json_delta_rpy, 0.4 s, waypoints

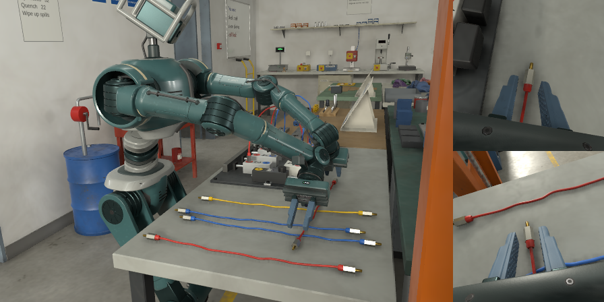R 553 -266 48, -7 -82 -56, -100 9 0, 28. L 595 159 48, 7 66 -75, 99 -11 0, 28. Base. Camera 704 -1136 469, -34 90 -26, 94 35 -3

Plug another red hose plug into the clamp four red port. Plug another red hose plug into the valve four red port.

{"right": {"position": {"x": 3.3, "y": -5.3, "z": -31.8}, "rotation": {"roll": 0.0, "pitch": -0.1, "yaw": 0.0}}, "left": {"position": {"x": 2.5, "y": 3.1, "z": -30.0}, "rotation": {"roll": 0.7, "pitch": 0.1, "yaw": 0.1}}, "base": {"forward": -0.1, "left": 0.0, "turn_left": 0.0}}
